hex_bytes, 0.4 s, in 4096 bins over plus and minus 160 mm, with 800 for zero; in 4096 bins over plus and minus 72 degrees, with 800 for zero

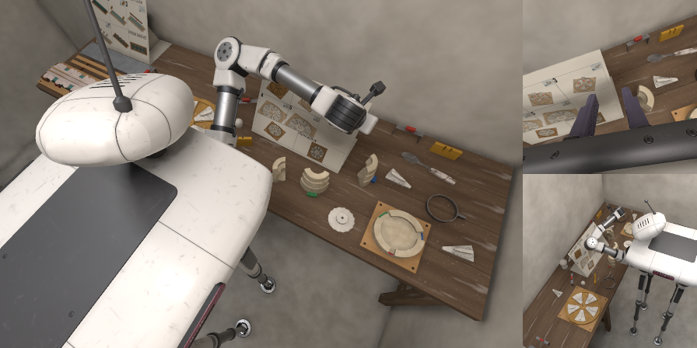R 240 633 494, 41 75 52, 78 1 -63, 35. Base. Camera 965, -7 89 45, 100 7 0

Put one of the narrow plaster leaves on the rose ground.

821DD991A6B9802969AF1800800800
